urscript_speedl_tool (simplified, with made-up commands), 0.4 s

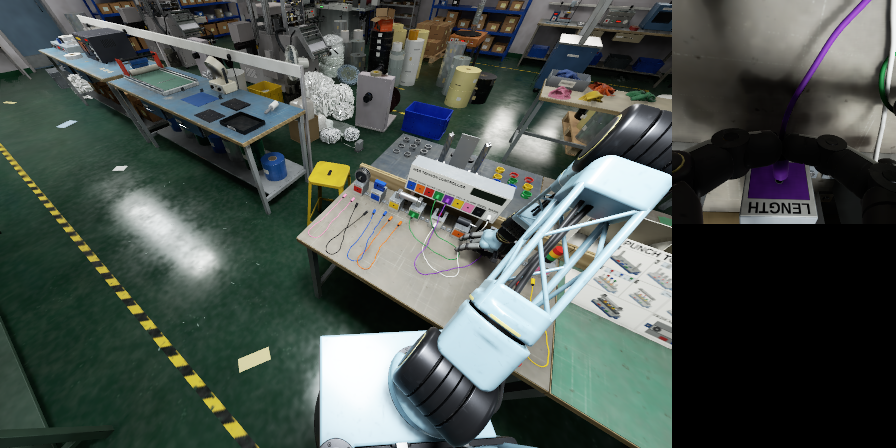R 663 862 565, 8 97 22, -85 -5 52, 0, tips 0 -14 158, 30 95 176, 0 8 161, -30 94 176. Base. Camera 902, 0 76 65, 100 0 0

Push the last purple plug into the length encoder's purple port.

speedl(in_tool([-0.020, 0.013, 0.003, 0.00, 0.00, 0.00]), a=5)
rq_move(255)
set_thumb([0.000, 0.007, -0.005])
set_index([0.000, 0.000, 0.000])
set_middle([0.000, -0.008, -0.006])
set_ring([0.000, 0.000, 0.000])
set_base([0.000, 0.000, 0.000])
